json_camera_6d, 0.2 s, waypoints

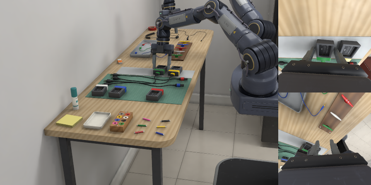R 184 -338 2067, 14 98 16, 92 -19 33, 36. L 115 -131 1935, -5 99 16, 93 10 -34, 66. Base. Camera 1484, -4 -92 -40
{"right": {"position": [0.184, -0.338, 2.067], "rotation": [-0.353, -0.102, 0.930, 0.925, -0.190, 0.330], "gripper": 0.036}, "left": {"position": [0.115, -0.131, 1.935], "rotation": [0.356, -0.131, 0.925, 0.933, 0.104, -0.344], "gripper": 0.066}, "base": [0.000, 0.000, 0.000]}

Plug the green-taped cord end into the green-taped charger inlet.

{"right": {"position": [0.184, -0.338, 2.067], "rotation": [-0.353, -0.103, 0.930, 0.925, -0.191, 0.330], "gripper": 0.036}, "left": {"position": [0.116, -0.129, 1.934], "rotation": [0.356, -0.131, 0.925, 0.933, 0.104, -0.344], "gripper": 0.066}, "base": [0.000, 0.000, 0.000]}
